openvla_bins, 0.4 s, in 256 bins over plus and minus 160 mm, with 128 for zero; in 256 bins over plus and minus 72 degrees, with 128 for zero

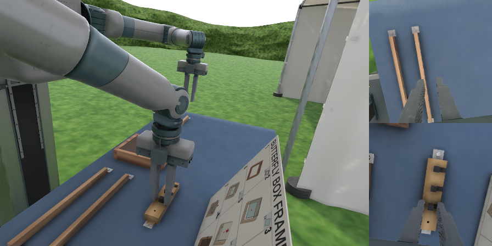R -60 190 588, -11 92 37, 94 21 -26, 25. L 21 -116 1066, -11 92 37, 94 21 -26, 23. Base. Camera 434, 10 -92 -37

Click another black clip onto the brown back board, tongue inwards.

128 128 129 128 128 128 0 128 128 128 128 128 128 46 128 128 128
